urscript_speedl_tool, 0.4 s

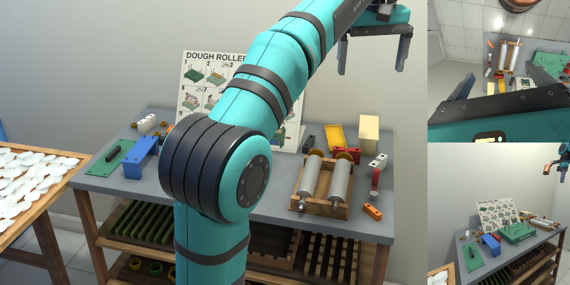R 310 341 866, 0 100 0, -100 0 -2, 110. Base. Camera 737, -3 50 86, 100 5 0

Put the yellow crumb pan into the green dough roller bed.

speedl(in_tool([-0.004, 0.004, 0.001, 0.00, 0.00, 0.00]), a=5)
rq_move(0)
set_base([0.167, 0.114, 0.000])
